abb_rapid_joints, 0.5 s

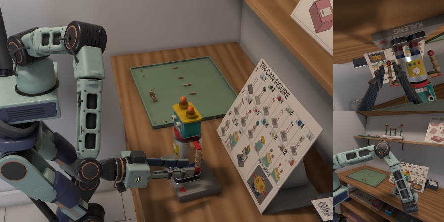R joints 54 64 -28 91 106 92 33, 441 -471 110, 95 15 -27, -15 99 -1, 31. Torso joints 344. Base. Camera 222 -1551 1012, 14 83 -54, 98 -18 -4
MoveAbsJ [54.2,64.3,-28.2,90.6,106.3,91.8,32.9], vmax, fine, tool0;
g_MoveTo 30.8;
Set_torso [344.3];
Set_base [0.0,0.0,0.0];

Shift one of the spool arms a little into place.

MoveAbsJ [52.6,65.3,-26.1,88.6,108.2,88.9,34.1], vmax, fine, tool0;
Set_base [-0.1,0.1,0.0];
